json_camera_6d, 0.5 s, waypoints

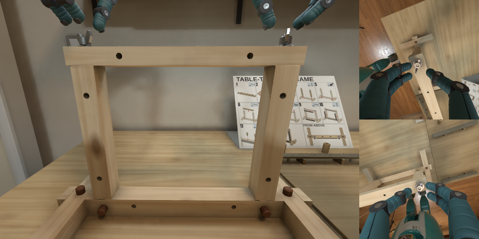R 160 -154 234, 0 96 27, 97 6 -23, 29, tips 0 -24 145, 12 21 146, -12 23 146. L -140 -154 234, 0 96 27, 37 -25 89, 28, tips 0 23 145, 12 -23 147, -12 -21 146. Base. Head 0 15. Camera 265, 0 -96 -27
{"right": {"position": [0.160, -0.154, 0.234], "rotation": [0.238, -0.259, 0.936, 0.971, 0.059, -0.230], "gripper": 0.029, "thumb": [0.000, -0.024, 0.145], "index": [0.012, 0.021, 0.146], "middle": [-0.012, 0.023, 0.146]}, "left": {"position": [-0.140, -0.154, 0.234], "rotation": [-0.929, -0.103, 0.357, 0.371, -0.249, 0.895], "gripper": 0.028, "thumb": [0.000, 0.023, 0.145], "index": [0.012, -0.023, 0.147], "middle": [-0.012, -0.021, 0.146]}, "base": [0.000, 0.000, 0.000], "head": [0.000, 0.269]}

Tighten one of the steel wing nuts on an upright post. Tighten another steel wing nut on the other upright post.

{"right": {"position": [0.158, -0.150, 0.230], "rotation": [-0.776, -0.169, 0.608, 0.631, -0.213, 0.746], "gripper": 0.030, "thumb": [0.000, -0.024, 0.145], "index": [0.012, 0.024, 0.147], "middle": [-0.012, 0.024, 0.146]}, "left": {"position": [-0.143, -0.154, 0.235], "rotation": [-0.743, 0.175, -0.646, -0.669, -0.196, 0.716], "gripper": 0.030, "thumb": [0.000, 0.025, 0.146], "index": [0.012, -0.024, 0.147], "middle": [-0.012, -0.022, 0.146]}, "base": [0.000, 0.000, 0.000], "head": [-0.002, 0.269]}
